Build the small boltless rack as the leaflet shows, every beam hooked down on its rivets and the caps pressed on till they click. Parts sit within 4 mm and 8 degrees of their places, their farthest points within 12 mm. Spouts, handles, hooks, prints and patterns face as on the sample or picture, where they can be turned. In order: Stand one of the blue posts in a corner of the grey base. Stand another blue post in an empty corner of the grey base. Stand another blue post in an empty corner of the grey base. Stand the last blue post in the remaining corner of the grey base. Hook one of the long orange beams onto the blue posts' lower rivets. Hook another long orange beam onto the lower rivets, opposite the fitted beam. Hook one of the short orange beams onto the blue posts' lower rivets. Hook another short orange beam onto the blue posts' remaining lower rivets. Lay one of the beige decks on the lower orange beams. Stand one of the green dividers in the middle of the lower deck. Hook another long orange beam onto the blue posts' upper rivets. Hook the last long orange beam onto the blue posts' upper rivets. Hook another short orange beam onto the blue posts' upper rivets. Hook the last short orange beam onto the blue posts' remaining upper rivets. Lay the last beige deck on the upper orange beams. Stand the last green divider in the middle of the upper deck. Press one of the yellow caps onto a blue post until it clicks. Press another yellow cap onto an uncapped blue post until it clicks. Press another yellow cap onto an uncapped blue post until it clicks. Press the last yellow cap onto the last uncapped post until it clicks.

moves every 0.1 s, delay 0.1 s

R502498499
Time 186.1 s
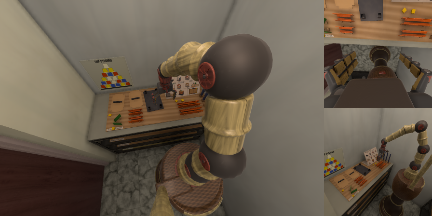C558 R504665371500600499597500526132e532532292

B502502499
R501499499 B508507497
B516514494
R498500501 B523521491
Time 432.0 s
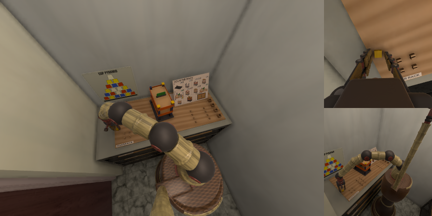C558 R390753350500600500600500490042e455609313

R501502499
R501499499500500500464
hold
hold
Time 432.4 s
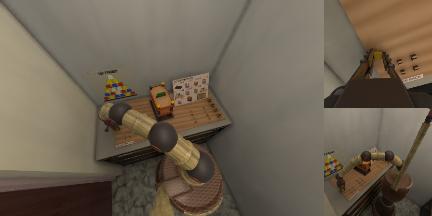C558 R390755350501600500600499490026e455611313

hold
hold
hold
R501492499
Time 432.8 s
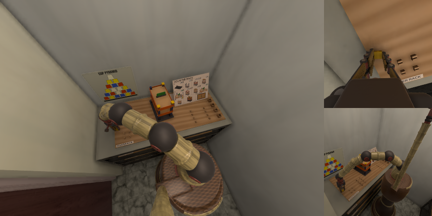C558 R390755350501600500600499490025e455611313

R502485500
R504473502
R509466505500499500500
R515459513500498500500
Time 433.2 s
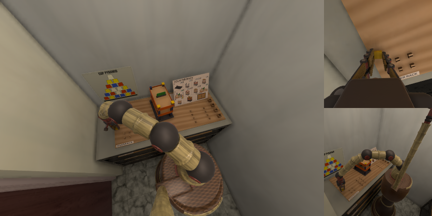C558 R391748351500600500600500490025e456606313

R523458521500497500500
R527459527500496500500
R530462529500496499500
R531464529500496499500
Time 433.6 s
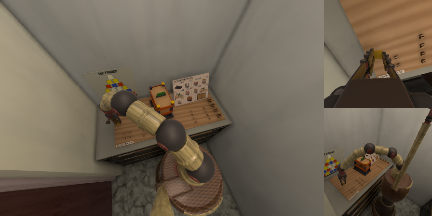C558 R401730362499600500600501496025e466589316

R531465529500496499500
R532466531500495499500
R533467532500495499500
R533468532500495500500
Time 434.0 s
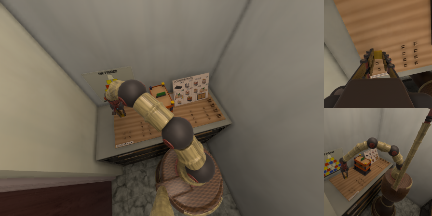C558 R412718373500600500600500502025e473582320

R533468531500495500500
R534469532500495500500
R534469532500495499500
R534471532500495499500
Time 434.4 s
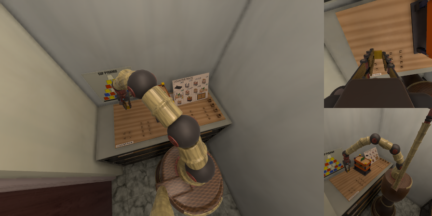C558 R425706387499600499600501509025e483574324

R534471533500495499500
R534471533500496500500
R535472533500496500500
R535473533501495500500
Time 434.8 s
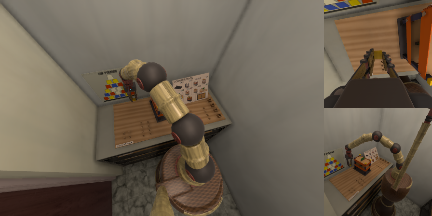C558 R439695400499600499599501516025e492570328

R535473534501494500500
R536475534500495499500
R537477535500495499500
R537480535500495500500
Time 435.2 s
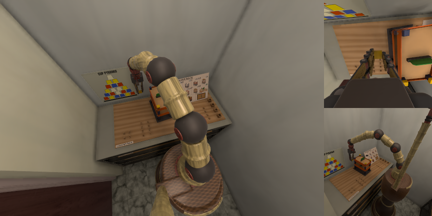C558 R455683417499600499597501524025e502568334

R537484535501495500500
R536492534501495500500
R532503530500495500500
R522513521
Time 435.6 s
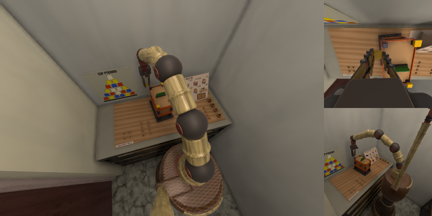C558 R467680430499600499595502530025e507570339

R512519510501498499500
R505518502
R502512498
R501505498
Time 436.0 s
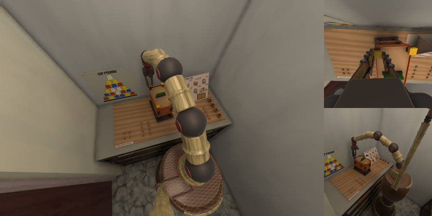C558 R472688434500600499594501533025e509576344

hold
hold
hold
hold
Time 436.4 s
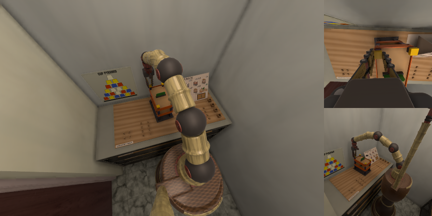C558 R472689434500600499594501533025e509576344

hold
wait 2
R501501499500500501500
R501504498
R502506498
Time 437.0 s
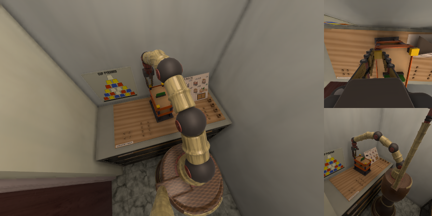C558 R471689434499600499594501533025e509576345

R502506499
R502508499
R501509499
R501510499
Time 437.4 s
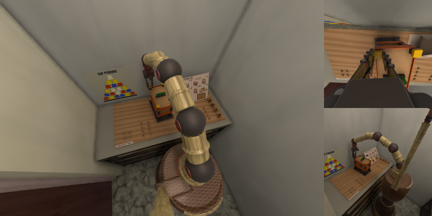C558 R471692434499600499594501533025e509578345

R502514498
R502514498
hold
R501509498
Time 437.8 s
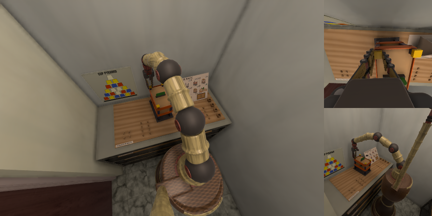C558 R471693436499600500594501533025e507579348

R501504497
R501499497
R502495497
R502494497
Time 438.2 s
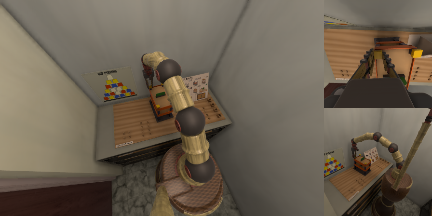C558 R471693435499600499594501533025e508579346

hold
hold
hold
hold
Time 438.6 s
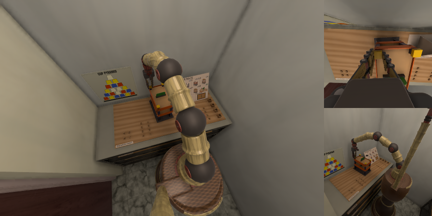C558 R472692433499600499594501533025e509577344

hold
R501498499
R501499499500500501517
hold
hold
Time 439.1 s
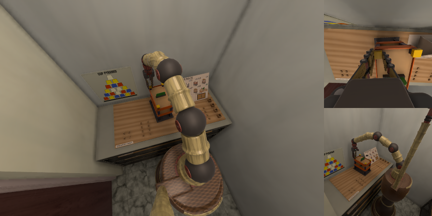C558 R472693434499600500594501533025e509577345

hold
hold
hold
R502500499
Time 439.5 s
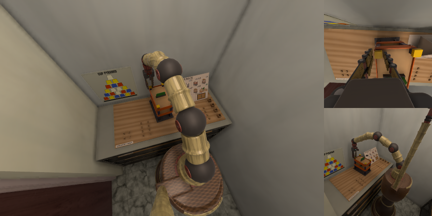C558 R471692434499600499594501533038e509577345

hold
R502498499
R502492499
R501485499
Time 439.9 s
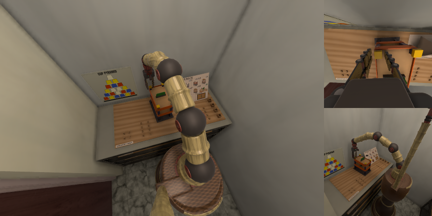C558 R472692434499600499594502533042e509577345

R500474498
R499464495
R494455489
R489453483
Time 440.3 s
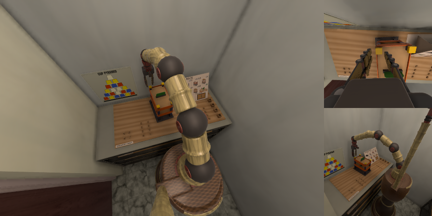C558 R471681433498600500594502533042e510573342

R486457480
R487465482
R491475486
R495484491
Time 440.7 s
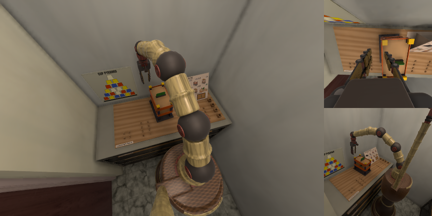C558 R464664426499600500594501533042e509563334

R500492495
hold
hold
hold
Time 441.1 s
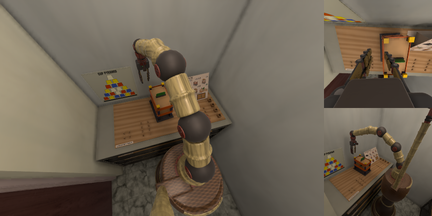C558 R464663424499600499594501533042e509562333

R501498499
hold
hold
hold
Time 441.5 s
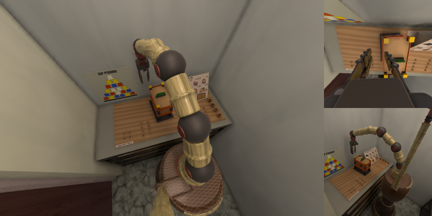C558 R464663424499600499594502533042e509562333

hold
hold
hold
hold
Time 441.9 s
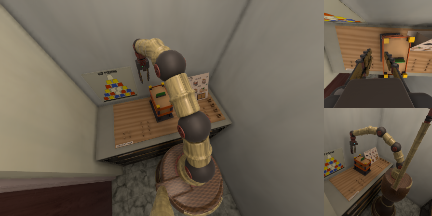C558 R464663424499600499594502533042e509562333

done
